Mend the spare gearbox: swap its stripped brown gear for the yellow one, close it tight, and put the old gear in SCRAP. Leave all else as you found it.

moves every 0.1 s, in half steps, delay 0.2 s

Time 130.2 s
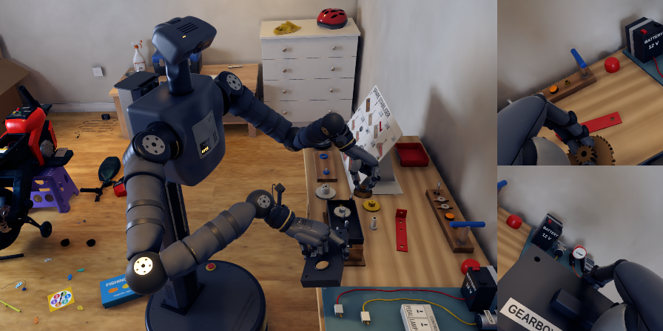C533 R535701441532594488590466473088t517498624i524601625m506600626r490543556l478541551e430676409 L579701512498596471400499504013t515468624i524442626m506440625r490458556l478459551e530701589

L531506516500464500500
Rt501552493m500473498 L530508518501464498500
L532510518502464499500
L532512518502462501500
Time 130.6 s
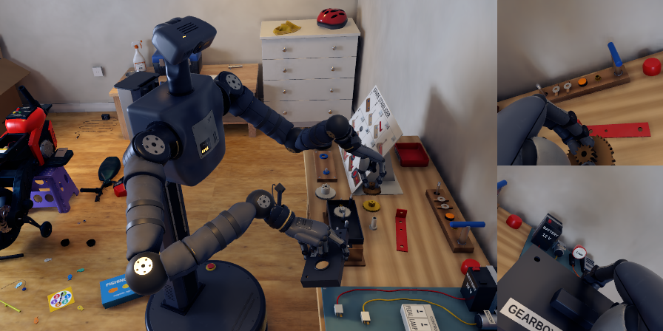C533 R535701441532594488590466473088t517498624i524601625m506600626r490543556l478541551e430676409 L586702516506596473403499477013t515468624i524442626m506440625r490458556l478459551e531700584

L534514519500462500500
L535520521501464498500
L540526525502466499500e505492489
L549536530502470501500e505492497
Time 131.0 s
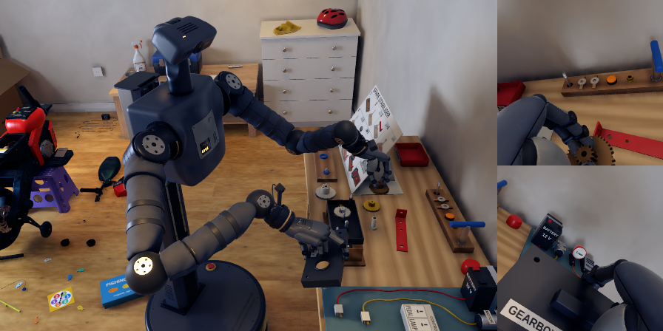C533 R535701441532594488590466473088t516498624i524601625m506600626r490543556l478541551e430676409 L594705520513596476413500451013t515468624i524442626m506440625r490458556l478459551e531699580

L560546537500476500500
R500500500 L564556543t502489497i498508497r500499500
L565564547t503488496i498509497m500504498
L564568549t503487496i498510497m500505498
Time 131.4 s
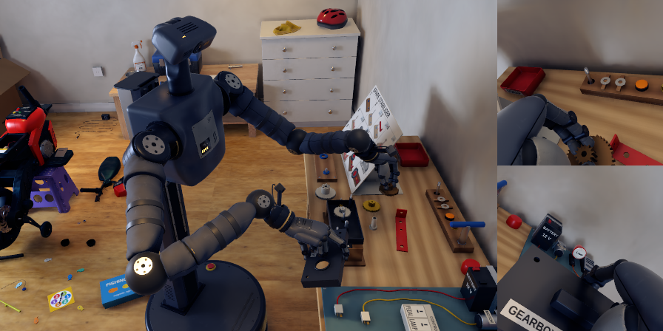C533 R535701441532594488590466473088t516498624i524601625m506600626r490543556l478541551e430676409 L605714527517596480425500434013t515468624i524442626m506440625r490458556l478459551e532698580

L563568548t503486496
L557568545t502486496
Rt501552493 L547564537
L528558523
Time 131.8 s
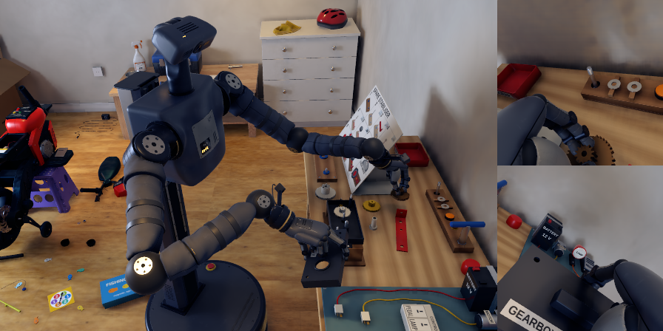C533 R535701441532594488590466473088t516498624i524601625m506600626r490543556l478541551e430676409 L619728537517596480425500434012t515468624i525442626m506441625r490457556l478459551e532698584

L512550510
L501536502
L500520500t502490497i498508497m500502499
L500508500
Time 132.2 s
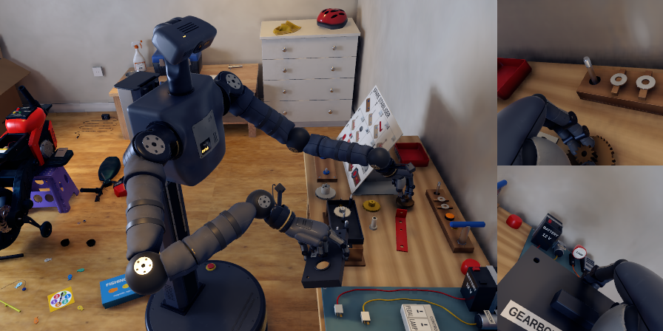C533 R535701441532594488590466473088t514498624i524601625m506600626r490543556l478541551e430676409 L625741542517596480425500434012t515468624i525442626m506441625r490457556l478459551e532699583

hold
L498500499
hold
Lt501492498i498506498
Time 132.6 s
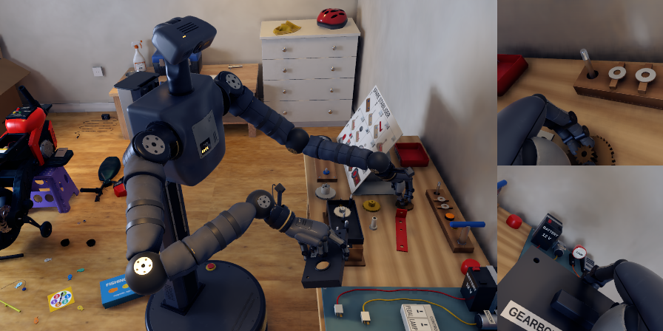C533 R535701441532594488590466473088t514498624i524601625m506600626r490543556l478541551e430676409 L625742542518596480424500434012t515469624i524442626m506440625r490457556l478459551e532699583

L500498500t500497500i499502500m500501500
Lt500501500i500499500m500499500
Rt504552493 L500496500t500502500i500498500m500498500
L500494500t500503500i500497500m500496500
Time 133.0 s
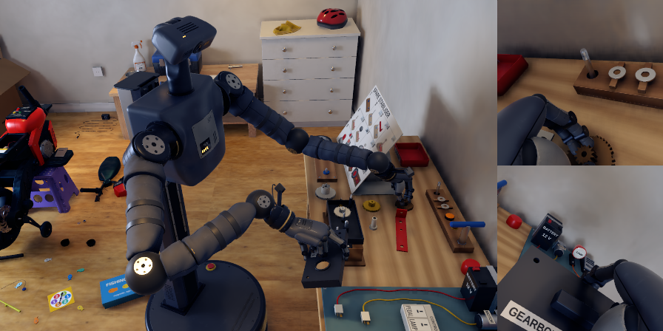C533 R535701441532594488590466473088t514498624i524601625m506600626r490543556l478541551e430676409 L625742542518596480424500434014t515470624i524441626m506440625r490457556l478459551e532699583

L500484500t500504500i500496500m500495500e506492506
L500474500t500510500i500486499m500489500r500502503l500500503
L497472497t500507500i500488499r500503504l500501503
L491472489r500501505l501502506
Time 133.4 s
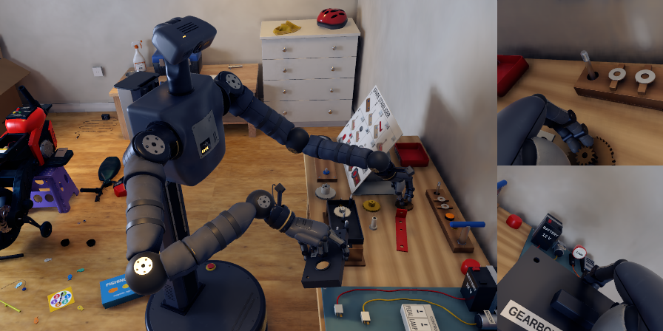C533 R535701441532594488590466473088t515498624i524601625m506600626r490543556l478541551e430676409 L625740542518596480424500434022t514473624i524437626m506435625r490457556l478459551e532698584

L473468473500502500500r500501503l500501504
L455464461502508501500m500499501r500500502l500500503
L453470469506520502500r500500502l500500502
L462478482508530502500t501500500r500500502
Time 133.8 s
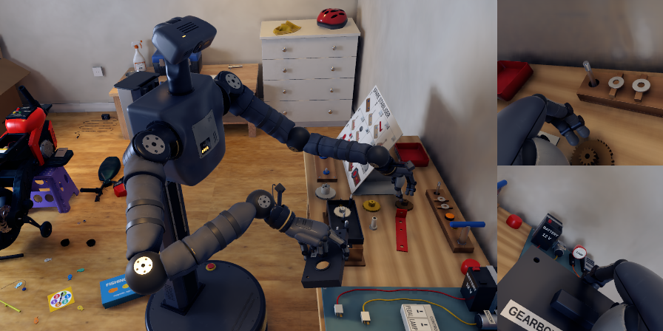C533 R535701441532594488590466473088t515498624i524601625m506600626r490543556l478541551e430676409 L621733537518596480424500435037t514479624i524426625m506427625r490459561l478460557e532699584

L469486493510534503500r500500502
L472492496510536503500r500500502l501500501
L473492500510536503500r500500502
L472494502510536503500r500500502l500500501
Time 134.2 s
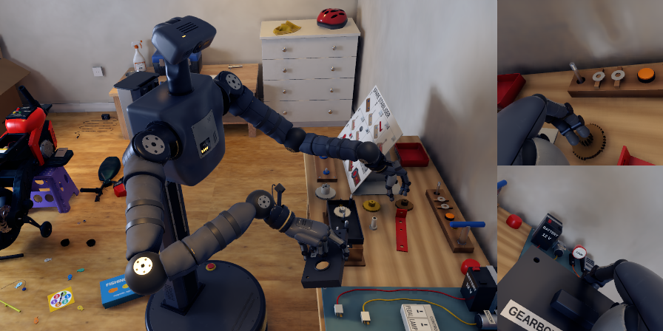C533 R535701441532594488590466473088t515498624i524601625m506600626r490543556l478541551e430676409 L612729534512598483411503454038t515479624i524426625m506427626r490460564l478460558e530701590

L475494505510536501500e500496542
L477496508508536500500e502494542
L476498509508534502500e498494541
L476500509510534503500
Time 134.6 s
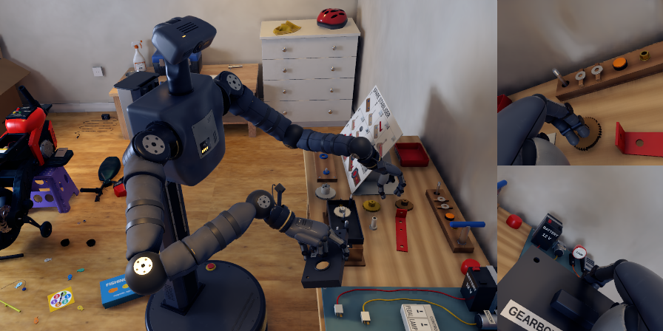C533 R535701441532594488590466473088t515498624i524601625m506600626r490543556l478541551e430676409 L607727535507599488402504480038t515479624i524426625m506427626r490460566l478460559e530701599

L476500511510536503500
L477504514510536503500
L475508520510536503500
L475512521508534502500
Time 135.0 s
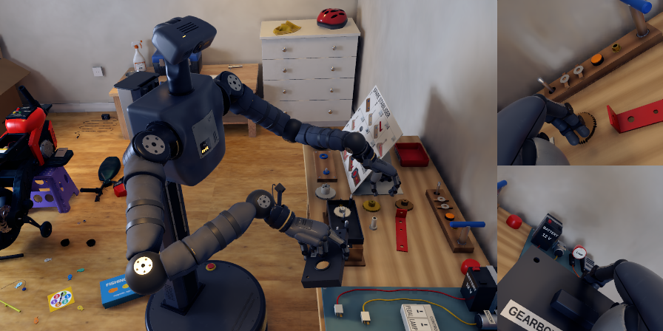C533 R535701441532594488590466473088t515498624i524601625m506600626r490543556l478541551e430676409 L601728537503600494400503507038t515479624i524426625m506427626r490460566l478460559e529699607

L480520519506528502500
L486526512506520502500
L494518506
L499506504500502500500
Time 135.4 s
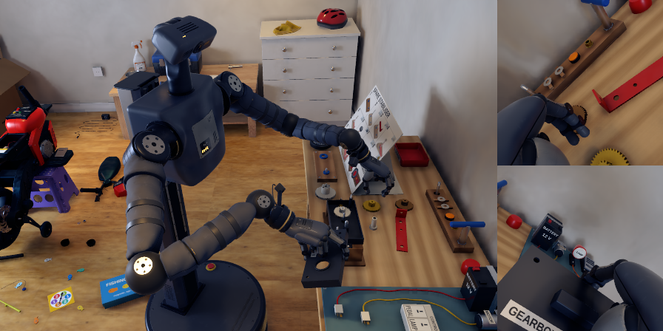C533 R535701441532594488590466473088t515498624i524601625m506600626r490543556l478541551e430676409 L596731541500600499404501530038t515479624i524426625m506427626r490460566l478460559e527698614

hold
hold
hold
L500512500
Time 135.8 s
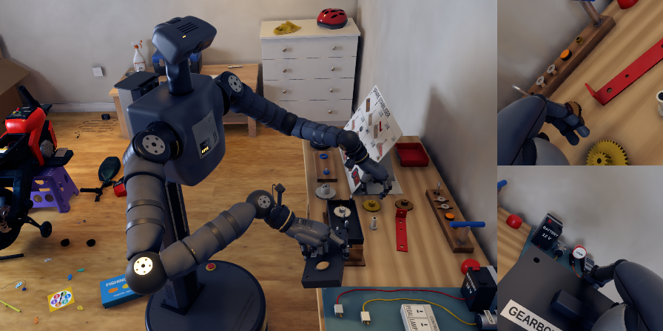C533 R535701441532594488590466473088t515498624i524601625m506600626r490543556l478541551e430676409 L596733542500600500405500532038t515479624i524426625m506427626r490460566l478460559e526698615

L498526499
L498532499
L500532500
L500528500
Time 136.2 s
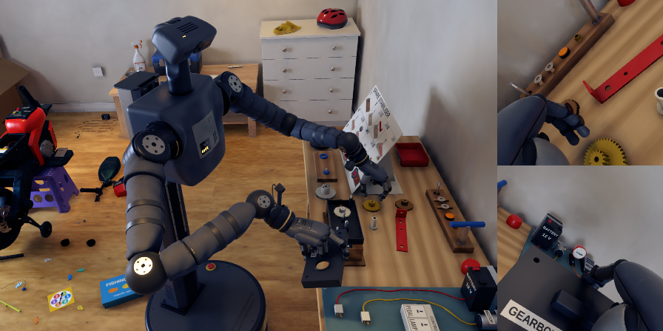C533 R535701441532594488590466473088t515498624i524601625m506600626r490543556l478541551e430676409 L596736542500600500405500532038t515479624i524426625m506427626r490460566l478460559e525700615

L498524499
L498512499
hold
hold
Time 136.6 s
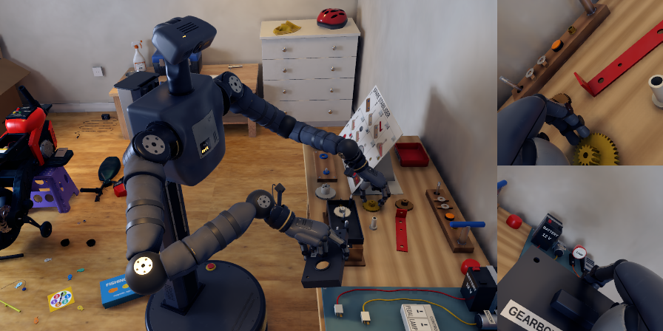C533 R535701441532594488590466473088t515498624i524601625m506600626r490543556l478541551e430676409 L596742542500600500405500532038t515479624i524426625m506427626r490460566l478460559e524701614

hold
Lt500496500i500504500m500505500
Lt500495500i500505500m500506500
Rt505552493 Lt500495500m500506500
Lt500496500i500505500m500506500
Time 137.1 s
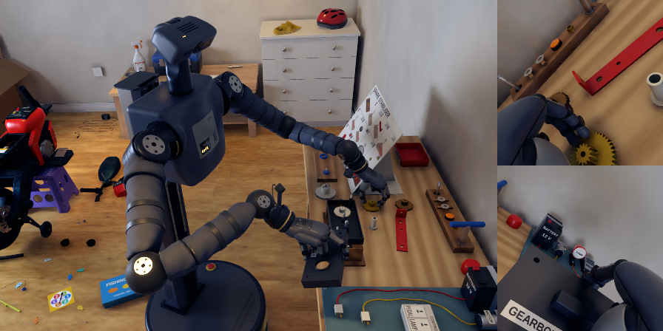C533 R535701441532594488590466473088t515498624i524601625m506600626r490543556l478541551e430676409 L596742542500600500405500532032t515477624i524429625m506431626r490460566l478460559e524701614

Lt500496500i500505500m500506500
Lt500496500i500505500m500506500
Rt502553493 Lt500496500i500505500m500506500
Lt500496500i500505500m500506500
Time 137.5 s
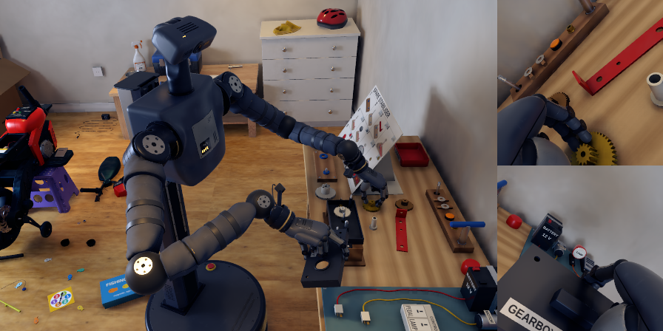C533 R535701441532594488590466473088t517498624i524601625m506600626r490543556l478541551e430676409 L596742542500600500405500532020t515472624i524435625m506438626r490460566l478460559e524701614

Lt500496500i500505500m500506499
Lt499500500i500505500m500501499
Li499505500
Lt500497499i499501500m500502499
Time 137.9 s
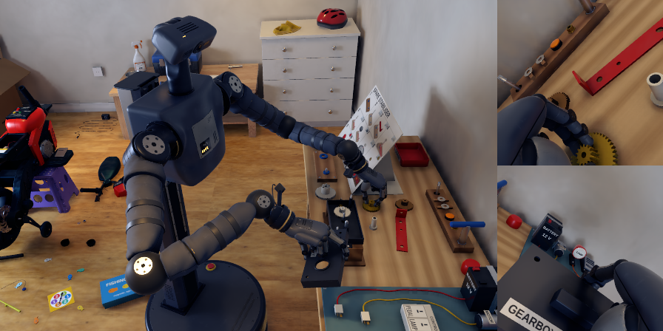C533 R535701441532594488590466473088t517498624i524601625m506600626r490543556l478541551e430676409 L596742542500600500405500532014t515470625i524441626m506442626r490460566l478460559e524701614

Rt501552493 Lt501490498i499502499m500505499r500500499
Lt502485496i499503498m500507497r500500497l501500497
L500498500t501487496i499504498m500507497
L500488500t501488497i499505498r500500497
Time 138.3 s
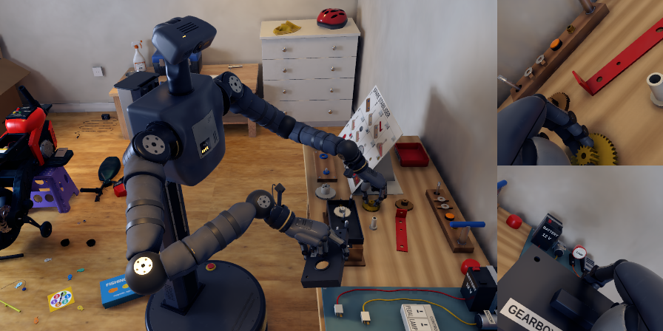C533 R535701441532594488590466473088t516498624i524601625m506600626r490543556l478541551e430676409 L596742542500600500405500532013t515469625i524441626m506442626r490460565l478460559e524701614

L500472500t500488497i499506498m499507497r500500497l501500498
L500446500500504500500l500500498
L497424497500508500500r500500497l500500498
L492408491500512500500t500487496r500500497l500500498
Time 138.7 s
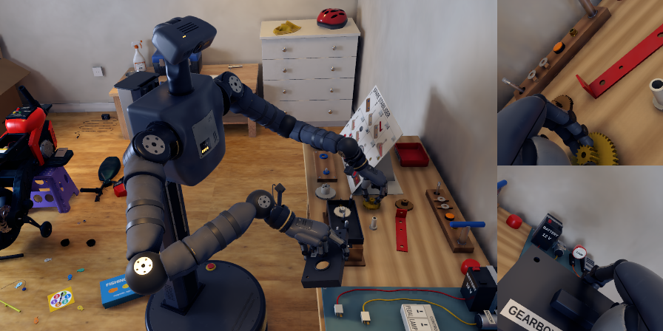C533 R535701441532594488590466473088t516498624i524601625m506600626r490543556l478541551e430676409 L596736542500600500406500533012t516469625i524441625m506442626r490460561l479460555e525699615

L484402483502516501500l500499498e529464501
L473404471501520502500i499506498r500499497l500499498e531466493
L462414459499522502500t500487496m500508497l500499498e528474484
L450428445500524500500t500486496
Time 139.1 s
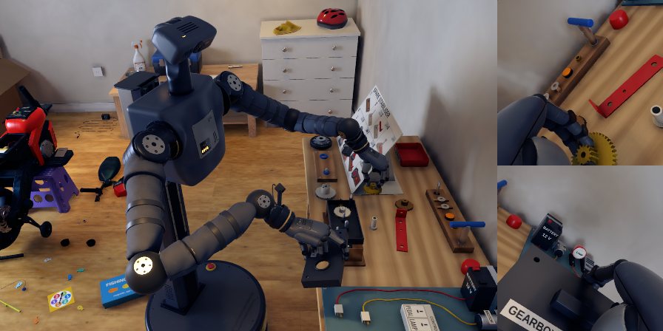C533 R535701441532594488590466473088t516498624i524601625m506600626r490543556l478541551e430676409 L592716538500600500410500544012t515469625i524441625m506442626r491460558l479460553e531692615

L442442436500524500500i499507498r499499499l500499499
L436456428500526500500
L435468426499526502500m499509496r499498499
L431480424499522502500t501485496
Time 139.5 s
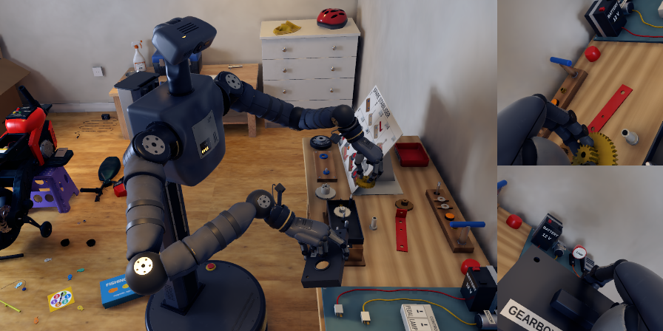C533 R535701441532594488590466473088t516498624i524601625m506600626r490543556l478541551e430676409 L580703525501600500420500559012t515469625i524441625m506442626r490458556l478458551e536690607

L433494425500520500500
L441516434500518500500t501484495
L453536448500514500500
Rt501552493 L471550470499510502500
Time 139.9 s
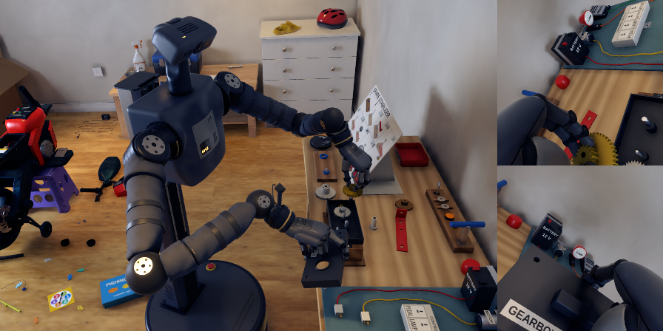C533 R535701441532594488590466473088t516498624i524601625m506600626r490543556l478541551e430676409 L566701509500600501430500571012t515469625i524442625m506442626r490457556l478458551e537692596

L487552488498506501500
L496534499498504499500
hold
L500500500500500500500
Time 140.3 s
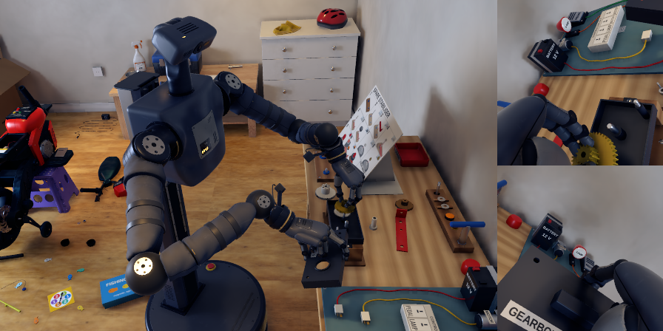C533 R535701441532594488590466473088t514498624i524601625m506600626r490543556l478541551e430676409 L562711505500600500434500575011t515468625i524441625m506442626r490457556l478458551e534696595

hold
hold
hold
L499510502501500498500
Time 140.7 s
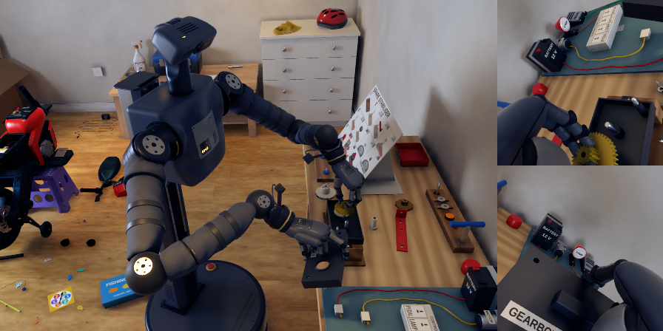C533 R535701441532594488590466473088t514498624i524601625m506600626r490543556l478541551e430676409 L562711505500600500434500575011t515468625i524441625m506442626r490457556l478458551e534696595

Rt504552493 L499522502499500496500
L499524502
L499520502
L500520500
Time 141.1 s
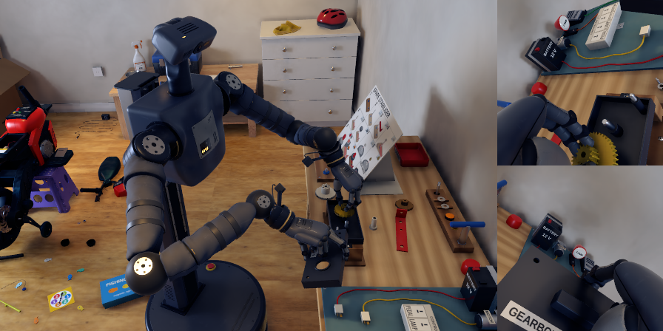C533 R535701441532594488590466473088t514498624i524601625m506600626r490543556l478541551e430676409 L562715505502600500434501575011t515468625i524441625m506442626r490457556l478458551e532698597

L500518500
L500516500501500498500
L499516502
L500518500
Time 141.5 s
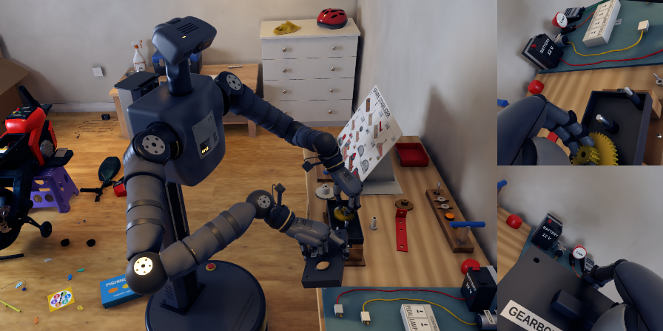C533 R535701441532594488590466473088t515498624i524601625m506600626r490543556l478541551e430676409 L562719505502600500434502575011t515468625i524441625m506442626r490457556l478458551e531699597

L500516500
L500510500
hold
hold
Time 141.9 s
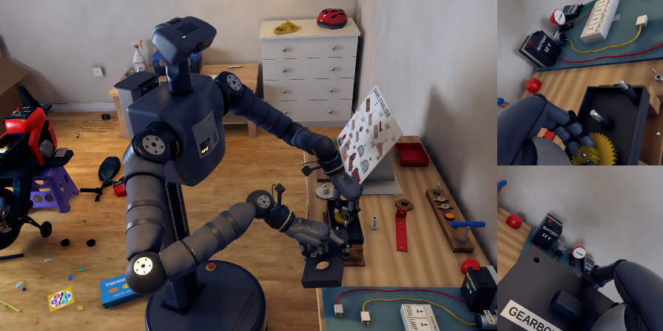C533 R535701441532594488590466473088t515498624i524601625m506600626r490543556l478541551e430676409 L562722505503600500434502575011t515468625i524441625m506442626r490457556l478458551e530700598

L499500502t500489497i499506498m500507497
Lt500496499i499502499m500502499
L500498500t500501500i500499500m500499500
L500494500t500502500i500498500m500498500
L500482500t500503500i500497500m500497500
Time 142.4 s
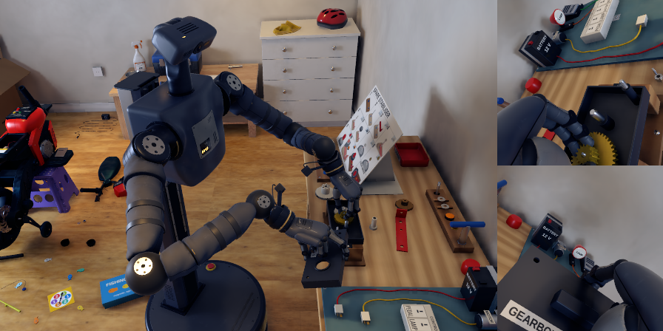C533 R535701441532594488590466473088t515498624i524601625m506600626r490543556l478541551e430676409 L562722505503600500434502575014t515469625i524440626m506441626r490457556l478458551e530700598

L499468502t500504500i500496500m500496500
L498448508499500502500t500510500i500488500m500487500r500502504l501502502
L499436518497500503500t500513500i500485500m500484499r500501504l501503503
L499440546496500505500t500509500r500502507l500501504e512474537
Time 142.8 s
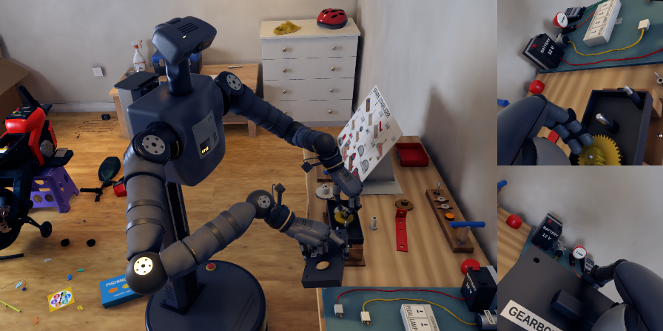C533 R535701441532594488590466473088t515498624i524601625m506600626r490543556l478541551e430676409 L562715505502600500434501575025t515475625i524435626m506435626r490458557l478459551e532698597

L494454574495500509500l500501503e500476567
L494470594493500510500r500500504
L494488603493500510500r500500502l500500502
Rt505552493 L492500606493500510500i499500500r500500502l501500502
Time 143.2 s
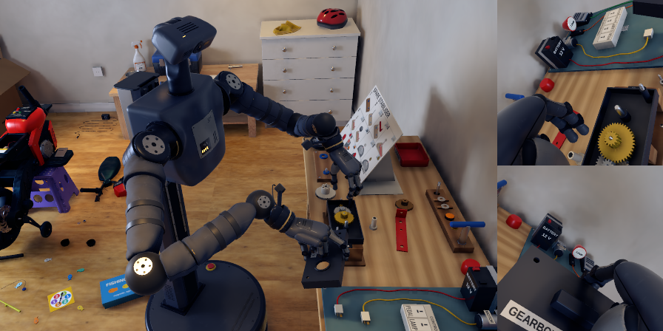C533 R535701441532594488590466473088t515498624i524601625m506600626r490543556l478541551e430676409 L561705519497600496434501575046t515484625i524423626m506423625r490460563l478461556e532693610

L493508605490500512500r500500502
L493518605490500512500r500500502l501500502
L494528603492502512500
L493540596492502512500l500500502
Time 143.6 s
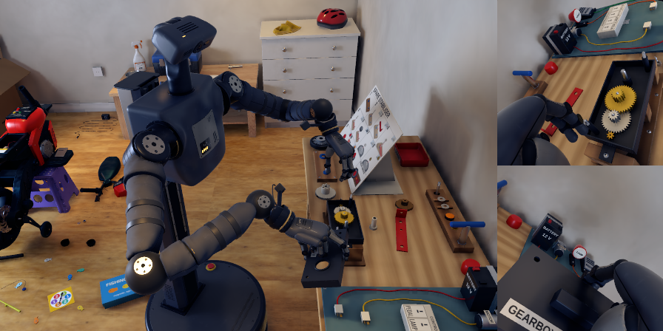C533 R535701441532594488590466473088t517498624i524601625m506600626r490543556l478541551e430676409 L559706542489599489434501575046t515484625i523423626m506423625r490459566l479461558e520688635

L494552586492500512500l500500501
Rt502553493 L496572568493500510500
L497586549494500506500
L498582529496500505500e469520507
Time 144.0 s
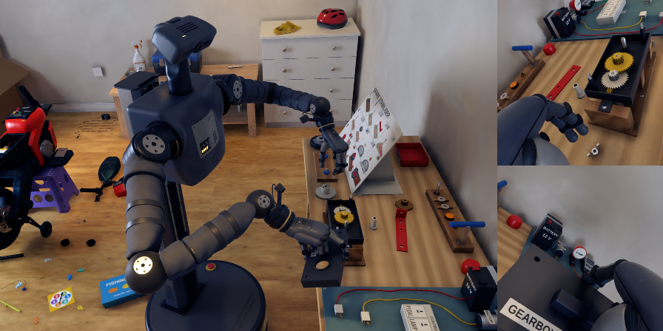C533 R535701441532594488590466473088t517498624i524601625m506600626r490543556l478541551e430676409 L558718560481597483434500575046t515484625i523423626m506423625r490459566l479461560e507678653

L498564512499500504500
L499536502
L500512500
Rt501552493
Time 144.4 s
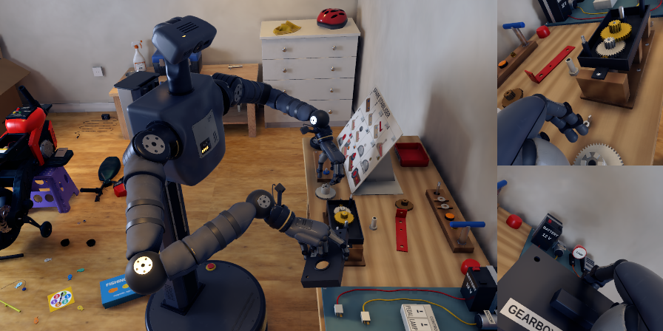C533 R535701441532594488590466473088t517498624i524601625m506600626r490543556l478541551e430676409 L558731564478596481434500575046t515484625i523423626m506423625r490459566l479461560e502682653

hold
hold
L500512500
L500526500
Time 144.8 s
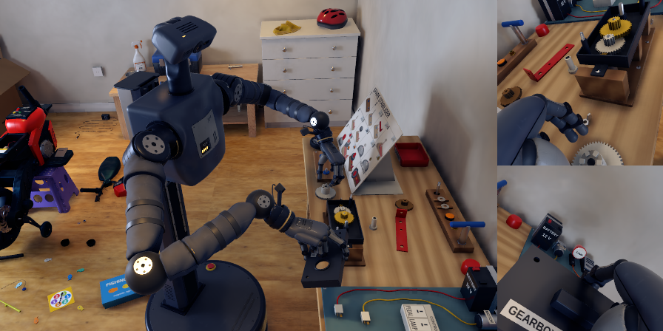C533 R535701441532594488590466473088t515498624i524601625m506600626r490543556l478541551e430676409 L558731564478596481434500575046t515484625i523423626m506423625r490459566l479461560e502682653

L500532500
L500532500500498500500
L499530502
L499524502500500500500
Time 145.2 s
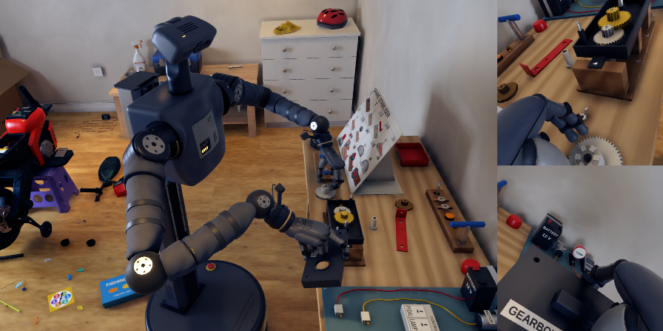C533 R535701441532594488590466473088t515498624i524601625m506600626r490543556l478541551e430676409 L558738564478596481434500575046t515484625i523423626m506423625r490459566l479461560e501685652

L500512500
hold
hold
Lt500495500i500504500m500504500
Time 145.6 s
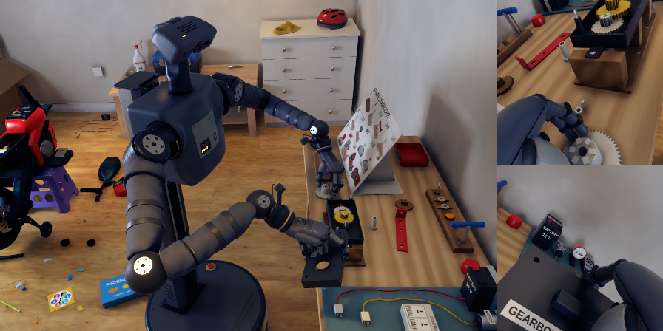C533 R535701441532594488590466473088t515498624i524601625m506600626r490543556l478541551e430676409 L558741564478596481434500575046t515484625i523423626m506423625r490459566l479461560e500687651

Lt500494500i500505500m500505500
Lt500494500i500505500
Lt500495500i500505500m500505500
Lt500495500i500505500m500505500
Lt500495500i500505500m500505500
Lt500494500i500505500m500505500
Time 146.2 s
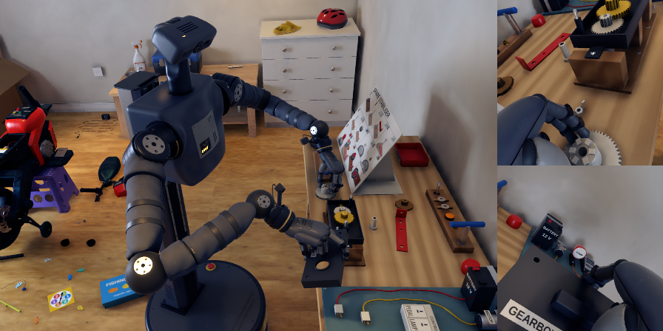C533 R535701441532594488590466473088t515498624i524601625m506600626r490543556l478541551e430676409 L558741564478596481434500575032t515477625i523430626m506429625r490459566l479461560e500687651

Lt500497500i500506500m501505500
Lt500497499i500502500m500501500
Lt500491497i500504498m500503498r500500498l500500499
Lt501483495i499506498m500505497r500500497l501500497
